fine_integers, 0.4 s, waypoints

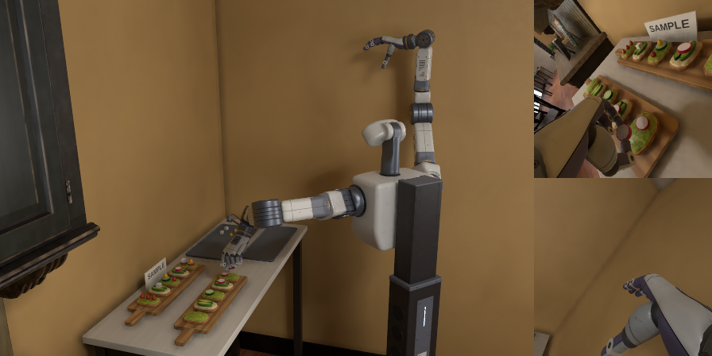R 376 -179 867, 58 37 -72, 63 36 69, 96, tips 15 -12 123, 21 106 124, 4 106 125, -13 107 122, -28 104 102. L 276 586 68, 0 0 -100, 40 -92 0, 13, tips 18 -27 106, 18 -65 108, 7 -45 64, -10 -42 57, -22 -41 52. Base. Camera -1286 1208 871, 86 -44 -25, -45 -89 -2
37609,-17881,86738,13050,22906,9336,9600,1494,-1203,12307,2112,10564,12424,395,10633,12533,-1255,10668,12163,-2812,10437,10222,27648,58613,6790,-30718,-6423,8,1310,1757,-2664,10618,1779,-6496,10805,662,-4453,6441,-975,-4208,5748,-2159,-4064,5231,0,0,0

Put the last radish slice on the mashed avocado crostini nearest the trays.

37593,-17915,86716,13052,22907,9337,9600,1492,-1200,12307,2112,10562,12425,393,10631,12533,-1256,10666,12164,-2813,10435,10223,27406,58503,4678,-30719,-6414,19,0,1749,-2795,10533,1830,-6044,10621,661,-4455,6433,-983,-4228,5738,-2128,-4066,5226,12,2,1
